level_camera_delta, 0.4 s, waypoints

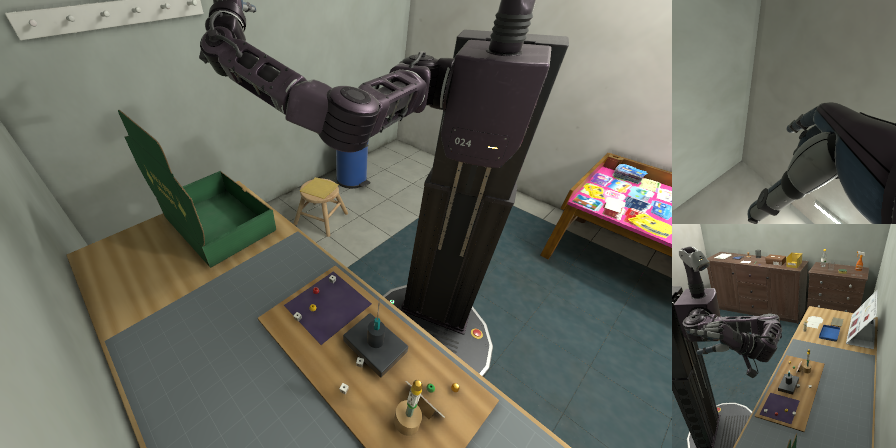R -197 65 839, 30 -1 95, -34 -94 9, 61, tips 13 -11 103, 13 89 104, 5 37 62, -9 33 56, -18 32 50. Base. Camera 727, -1 65 76, 100 2 0

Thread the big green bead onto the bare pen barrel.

R532458354570537479501t500500500i500500500m500500501r500500500l500500501 B500500500
